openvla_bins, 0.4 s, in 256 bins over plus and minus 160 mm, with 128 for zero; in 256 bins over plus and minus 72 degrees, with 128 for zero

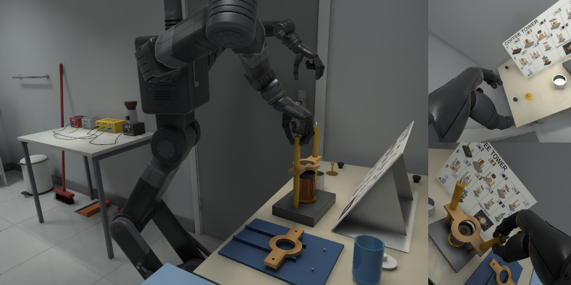R 247 -5 900, 5 96 27, 96 3 -29, 10, tips 15 36 124, 24 60 125, 6 62 125, -9 40 63, -21 39 57. L 385 -273 1244, 5 96 26, -86 -9 50, 70, tips 15 -4 124, 24 -89 126, 6 -90 126, -10 -40 66, -22 -39 59. Base. Camera 503, -5 -96 -27

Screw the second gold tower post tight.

129 127 129 130 165 138 0 129 128 128 128 127 128 128 127 127 128 128 125 128 128 126 128 128 129 128 128 128 187 128 128 128 128 128 128 128 128 128 128 128 128 128 128 128 128 128 128
